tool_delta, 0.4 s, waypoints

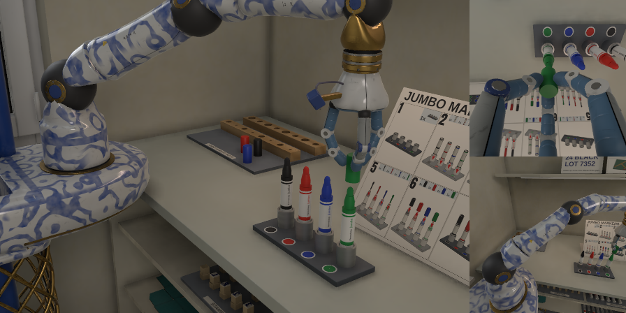R 192 316 853, -1 100 2, -4 -2 100, 17, tips 0 -15 146, 15 8 146, -15 9 146. Base. Camera 522, 0 34 94, 100 1 0

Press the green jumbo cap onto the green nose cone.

R501500508503500500485t500518490i478486485m522487486 B500500500
